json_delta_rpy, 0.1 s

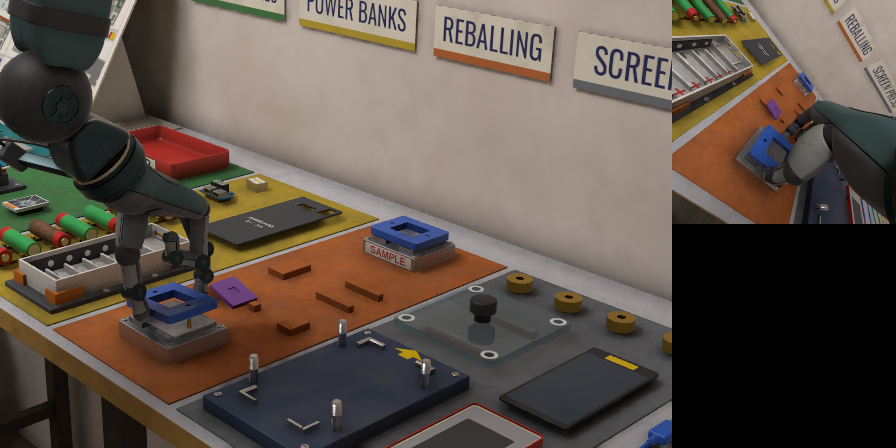R 360 235 46, 8 -7 -99, 71 70 1, 35, tips 15 11 124, 15 76 125, 6 45 62. Base. Camera 521 -715 480, -1 94 -35, 100 2 2

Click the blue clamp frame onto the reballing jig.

{"arm": {"position": {"x": -0.4, "y": 0.2, "z": -1.9}, "grip": 0.20}}
